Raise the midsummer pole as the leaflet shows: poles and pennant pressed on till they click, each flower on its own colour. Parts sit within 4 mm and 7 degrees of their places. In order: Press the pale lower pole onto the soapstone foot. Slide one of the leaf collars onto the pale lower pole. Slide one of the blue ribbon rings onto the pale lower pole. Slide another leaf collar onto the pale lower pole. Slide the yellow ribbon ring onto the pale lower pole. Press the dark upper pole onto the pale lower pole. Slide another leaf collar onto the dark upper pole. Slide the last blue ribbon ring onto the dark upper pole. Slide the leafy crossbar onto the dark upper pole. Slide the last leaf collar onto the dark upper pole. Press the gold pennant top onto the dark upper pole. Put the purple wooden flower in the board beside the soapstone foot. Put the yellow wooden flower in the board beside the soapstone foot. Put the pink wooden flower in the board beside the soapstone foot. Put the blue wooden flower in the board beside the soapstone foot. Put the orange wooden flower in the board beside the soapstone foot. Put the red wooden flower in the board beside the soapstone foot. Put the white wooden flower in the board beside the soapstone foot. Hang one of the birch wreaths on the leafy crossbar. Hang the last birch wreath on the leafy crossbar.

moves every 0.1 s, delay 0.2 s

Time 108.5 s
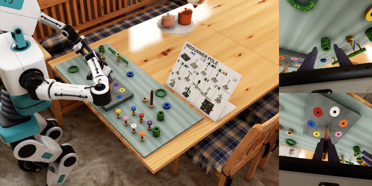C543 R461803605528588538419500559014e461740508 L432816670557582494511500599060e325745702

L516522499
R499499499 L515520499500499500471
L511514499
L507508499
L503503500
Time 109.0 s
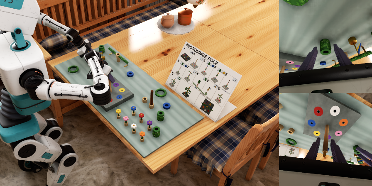C543 R461802606527589537419500559038e461739508 L438824670557582494510500599060e332749701

hold
hold
hold
hold
R495499493e498495495 L500493499500501500500
R490499485500501500500 L500484497
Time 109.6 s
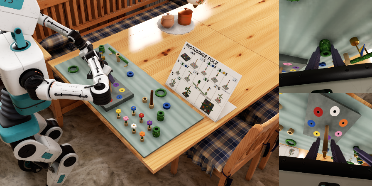C543 R461802605527589537419500559038e461739508 L440826670557582494510500600035e334750701

R491501476500503500500 L503471488500503500500
R497503468500504500503 L505463479500506500500
R508506462500506500500 L508460470500509500500e512481497
R520507460500508501511 L509461465500510500500e517480496
R532507462500509501500 L511464462500510500500
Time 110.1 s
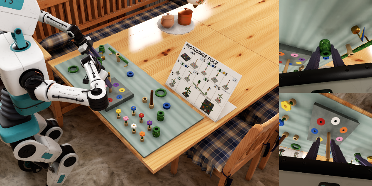C543 R459803594529589536422500563038e459739499 L441813663557582491516500599035e335746701

R541507464499510500519 L511467461500510501500
R546505467499510500500 L512468460500510500500
R549503470500510500503 L513468459500510500500
R551503474500510500500 L514470458499510500500e527484486
R552503476500510500500 L515472457499510500500
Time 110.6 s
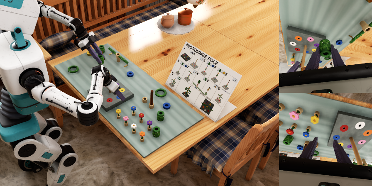C543 R482806573535589530436499577060e449742478 L448792640553582479537500593035e350736696

R553503478499510499500 L515474456500510500500
R553503479499510499500e504498506 L516475456500510499500
R553505481500510499500e506498510 L517478456500510499500
R552507483500510499500e509500513 L517482457500509499500
R549511485500508499500e510501516 L514489463499505500500
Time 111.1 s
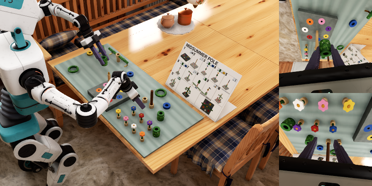C543 R508808562539589523450500586060e449743478 L456779618549582471552500585035e363729687

R543513487500505499500e510503515 L511495472499502500500
R530513491500503499500 L507502484500501499500
R516511496 L504505493
R506506499
R502502500
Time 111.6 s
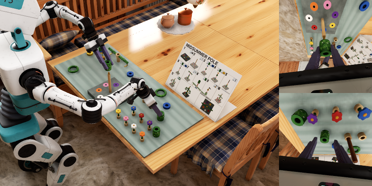C543 R530814555541589519459499591060e453744485 L462776603547582467558500581035e375727676

hold
hold
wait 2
L501507499
L502514499
L502517499
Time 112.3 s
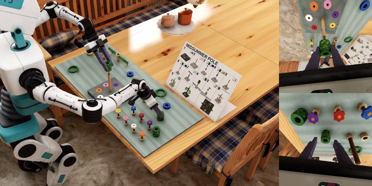C543 R531815555542589519459500591060e454744486 L462776603547582467558500581035e376727676

L500518499
L499525500e501509501
L500533501e501514502
L500537500e502516501
L500537500
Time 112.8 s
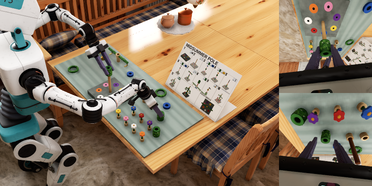C543 R530815555542589519459500591060e454744486 L463786602547582467558500581035e377732676

L500537500
L500537500
L500536500
L499534500
L499526500
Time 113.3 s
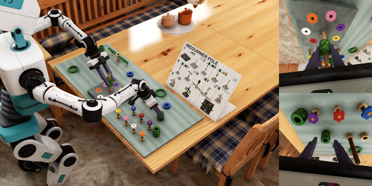C543 R531815555542589519459500591060e454744486 L463807602547582467558500581035e378742677

L500517500e501506498
L500508500
hold
hold
hold
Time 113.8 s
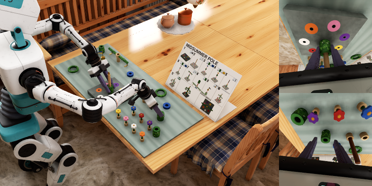C543 R531815555542589519459500591060e454743486 L463819602547582467558500581035e378748676

L500501500500500501525
hold
hold
hold
hold
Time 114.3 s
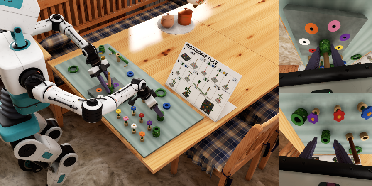C543 R530815555542589519459500591060e454743486 L463819602546582467558500581035e378748676

hold
L500499500
hold
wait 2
L494498505
L487495510500498500500
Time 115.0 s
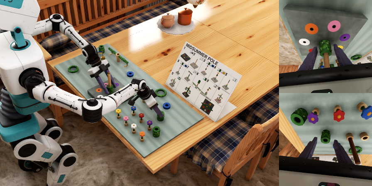C543 R531815555542589519459500591060e454743486 L463819602546582467558500581060e378748676

L477492517500494500500
L470491521500490500500
L474493522500489500500
L484495522500490500503
L498497525500490500500
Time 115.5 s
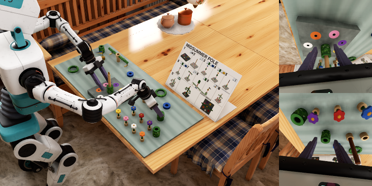C543 R531815555542589519459500591060e454743486 L454816609549582471551500586060e371746683

L510498528500489500505
L522500534500486501500e500498500
L531501538501483501500e507496495
L536502538501482500500e512500491
Re499503500 L538503536500482499500e513503490
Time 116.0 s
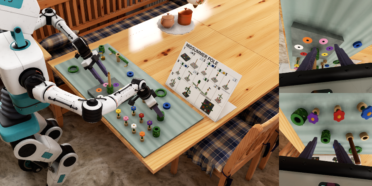C543 R531815555542589519459500591060e454743486 L454814624555582482531500595065e365745688

L538504536500482499500
L538506535501482500500
L536509531501484500500
L531510526500487499500
L522509519500492499500
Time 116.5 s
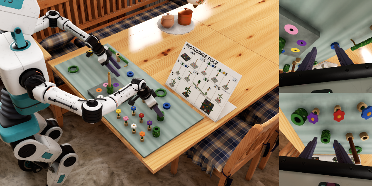C543 R530815555542589519459500591060e454744486 L476817646557582503495500600065e375748679

L514507511501496499500e508503490
L507504504
hold
hold
hold
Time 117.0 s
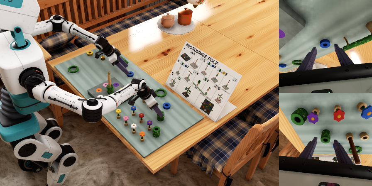C543 R531815555542589519459500591060e454743486 L485820653557582509484500599065e379750675

Re500505500 L505507501
L510514501
L512518501
R500499500 L512514501500500500472
L508511500
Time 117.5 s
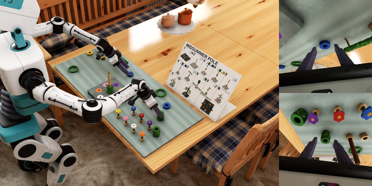C543 R530816555542589519459500591060e454745486 L487824653556582509484500599065e380753673

L505507500
hold
hold
hold
L500501501500500500494
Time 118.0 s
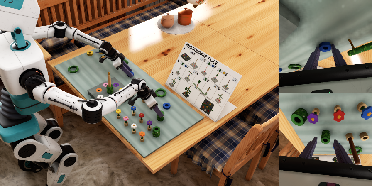C543 R530815555542589519459500591060e454744486 L491829654556582509484500599042e383756669

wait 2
L500493500
L499482498
L495467491500502500500
L490458485500504500500e494474512
L486454478499507500500
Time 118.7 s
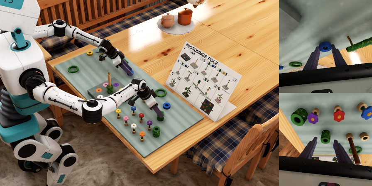C543 R530816555542589519459500591060e454745486 L490823653557582509484500599042e382754670

L483455473499510501500
L482457469500512501500
L481459466500513501500
L479461465500514501500e495478504
L478463463500514501500e494477503
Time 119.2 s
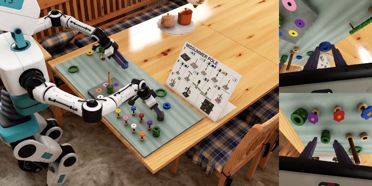C543 R530815555542589519459500591060e454745486 L481797637557582499503500600042e377740677

L478466461500513500500
L477469459500513501500
L476473458500512501500
L476478458499511501500
L480488465499508500500
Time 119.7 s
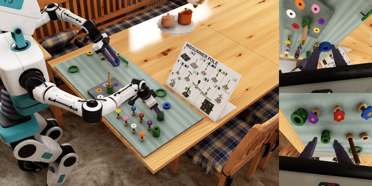C543 R530816555542589519459500591060e454745486 L470780618555582486525499597042e376731677

L485498474500505500500e503494495
L492505485
L496508493
L499506498499501500500
hold
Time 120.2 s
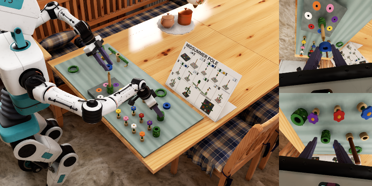C543 R530815555542589519459500591060e454744486 L462778604553582481535499594042e377728674

L500500500
hold
L500501500
L500507500
L500515500
L500526500
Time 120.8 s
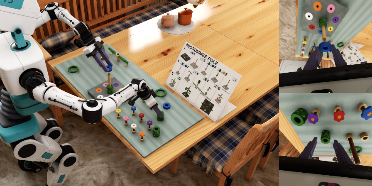C543 R530815555542589519459500591060e454744486 L462779603554582480536500593042e377728675

L500533500
L500536500
L500537500e502515500
L500536500
L500533500
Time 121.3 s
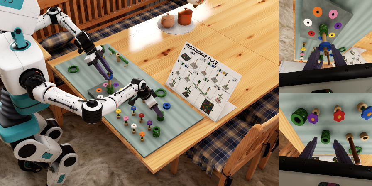C543 R530816555542589519459500591060e454744486 L462795603553582480536500593042e378736675

L499525500
L499516500
L500508500
L500503500
hold
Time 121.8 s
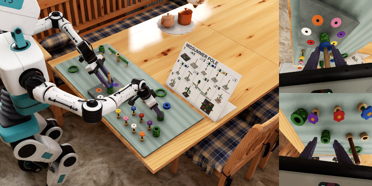C543 R530815555542589519459500591060e454745486 L462809603553582480536500593041e379743675

hold
R504510502 L501500500500500500526
R508519503
R509523504
R509521504500500500471
R506515503
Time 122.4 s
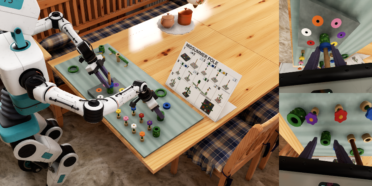C543 R533821556541589519459500591060e455746488 L462809603553582480536500593040e379744675

R503508501
R501503500
hold
hold
hold
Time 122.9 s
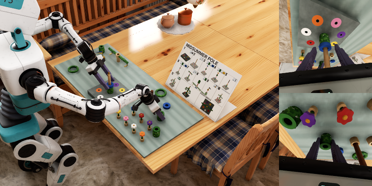C543 R535827557541589519459500591035e456749491 L462809603553582480536500593066e379744675

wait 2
R500493501 L495496503
R497485502 L488491509
R486475506500498500500 L479488520500499500500
R476468510500495500500e495486487 L473489530500498501500
R467466514500493500500 L471492538500497501500
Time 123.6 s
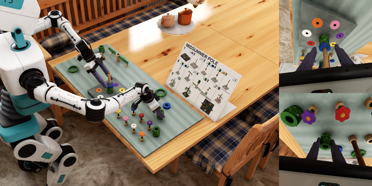C543 R534822557541589519459500591035e456748491 L458806606554582480536500593066e377743677

R462467518500492501500 L472497543500495502500e463492527
R460469521499492501500e496492493 L474501546500493502500
R459470523499491501500e497488496 L475503548500492503500
R459471524500491501500 L476504549501492503500
R458473525500491501500 L478506549501492503500
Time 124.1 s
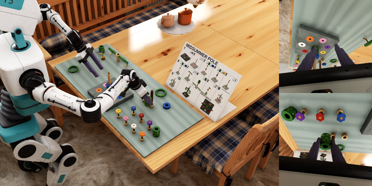C543 R515804566539589524447501585035e453742484 L443804628554583485527500596066e358739692

R459473526500491501500 L480506549500492502500
R459474527500491501500 L480508549500492502500
R459475529500491501500 L481508550500492503500
R459476529500491501500 L482508550500492503500e467502505
R460477530500491500500 L484509550501492502500e470501503
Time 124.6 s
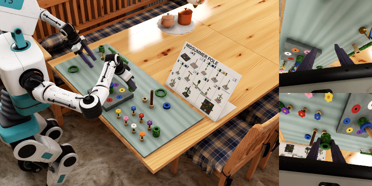C543 R492789580534589530433500575035e453737486 L431807655552585493512501599066e335741700

R460478531500491500500 L484510551501492502500e472500501
R460480532500491501500 L485511551500491503500
R462482532500492501500e507484530 L486510551500491502500
R468488529500494500500 L485511550501492502500
R476495522500496500500 L485512549501492502500
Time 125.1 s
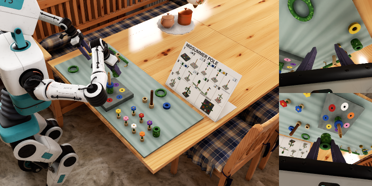C543 R470777597528589535422500563035e457730497 L422813683548588501496501600066e319742702

R486502513 L487512546501494502500
R494506506 L488512540500495501500
L491510529
L494506518
L498503508
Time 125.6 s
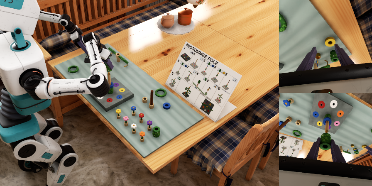C543 R461777605527589536419500559035e460726508 L414820709545589506485501599066e309745701

L500501502501499501500
hold
hold
R500510500
R500520500
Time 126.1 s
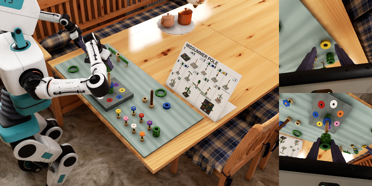C543 R461777605527589537419500559035e460726508 L413820711544589507484500599066e310745701

R500531500
R500538500
R500541500e502515500
R500540500
R499531500
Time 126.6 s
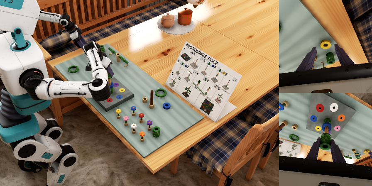C543 R461794605527589536419500559035e461733508 L413820711544589507484500599066e310745701

R500521500
R500510500
hold
hold
R500501499500500500525 L503508501e506498501
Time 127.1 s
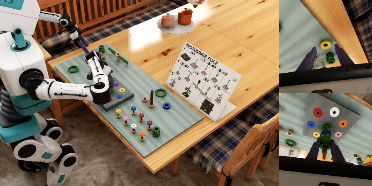C543 R461804605527589537419500559035e461738508 L413820711545589507484500599066e310745701

L507515502
L509518502
L508518502500500500470
R500499501 L506512502
L504507501
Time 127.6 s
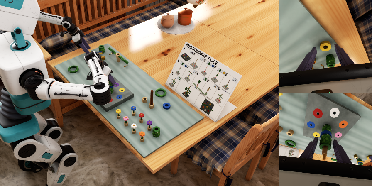C543 R461804605527589537419500559060e461738508 L416827711544589507484500599066e313746702

hold
hold
hold
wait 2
R496501493 L500493498
R491502485 L501484496500501500500
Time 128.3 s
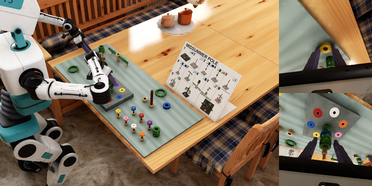C543 R460804605527589537419500559060e461738508 L418829712545589507484500599040e316747702

R490502474 L503472487500502500500
R493503466500500501497 L506464476500504500500
R502504464 L508462466500506500500
R513504467499501500500 L510464460500507500500
R526504472499505500500 L511468457500508500500e512487500
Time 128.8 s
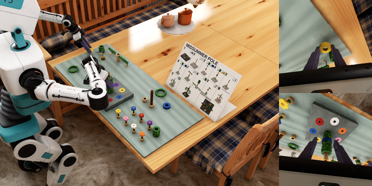C543 R457804595527589537419500559060e459739497 L419818706545589506487500599040e315744702

R538503475499509500483 L513470455499508500500e516486500
R547502480500512500500 L514472454499508501500e522487499
R553501487500515500500 L514473454500508501500e525487498
R556500492500516500500 L515475453500508500500e528487496
R556499496500515499500 L517476453499508500500e529486495
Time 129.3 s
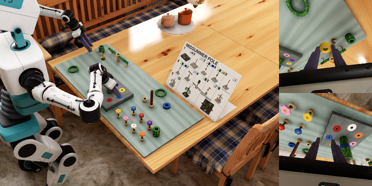C543 R473806580530589533427500568040e452741483 L426800683545589500501500600040e322738702

R555499498500515499500 L517478452499508500500
R555498500500515499497e511495522 L518479452500508500500
R551497502500514499500 L519481452500508500500
R546497503500511499500 L520482452500508499500
R533498502500507499500 L521484451499508499500e536487482
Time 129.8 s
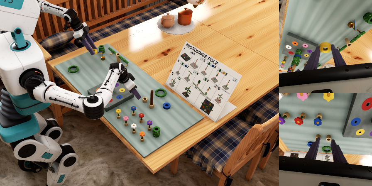C543 R503806578538589523449499586040e456740490 L435788656544589493516500599040e339730698

R520498501500503499500 L522485451499508500500
R509498501 L522486451500507500500
R503499501 L523489451500507499500
L525492452500505499500
L526494454500503499500e534493467
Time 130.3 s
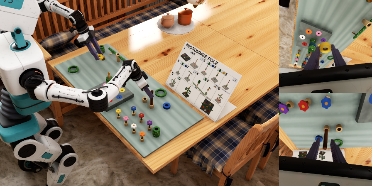C543 R519805579541589519459500591037e459740498 L447779630543589487530500595040e361723687

L524498459e529494468
L520502467e522497473
L513506480
L507506491
L502504497
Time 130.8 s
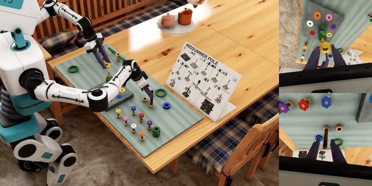C543 R519805579541589519459500591037e459740498 L460777605542589485535500594040e379721669

R500500500
L500500500
hold
L500501500
L500507500
L500516500
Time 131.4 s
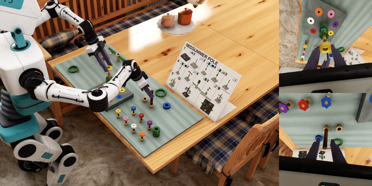C543 R519805579541589519459500591037e459740498 L461779604543589484535500594040e380721668

L500526500
L500532500
L500527500
L500518500
L499508500
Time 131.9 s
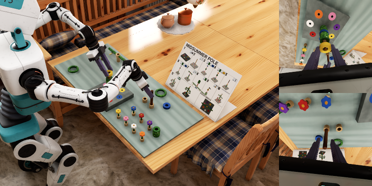C543 R519805579541589519459500591037e459740498 L461791604543589484535500594040e381728669

hold
L500500500
hold
R501501500 L500500500500501500526
R503508502
R506516503
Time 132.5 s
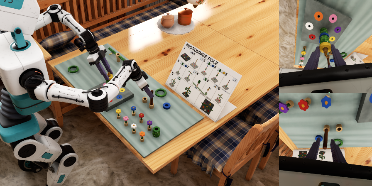C543 R519805579541589519459500591037e459740498 L461794604543589484535500594040e381729670

R508520504
R508519503500500500463
R505513503
R503508501
hold
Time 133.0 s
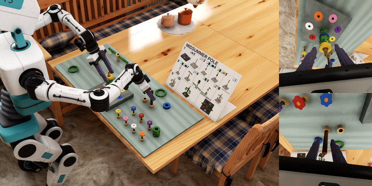C543 R522813580541589519459500591037e460743501 L461794604543589484536500593066e381729670

R500502500
hold
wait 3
R500494500 L494496503500499500500
R500484500 L486492508e490491510
R499471501e499487499 L478489520500498499500e479487521
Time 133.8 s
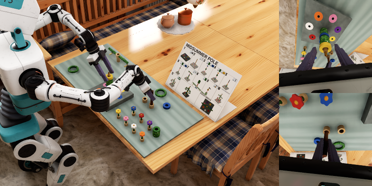C543 R523814581541589519459500591015e460744502 L461794604543589484536500593066e381729671

R496464502e499484499 L473489532499496499500
R488462505500498500500e498484497 L472493542499494499500
R479463509500496500500 L474497548500493499497
R470465513500495500500 L477500551500492499500
R463468516500494500500 L480503553500492499500
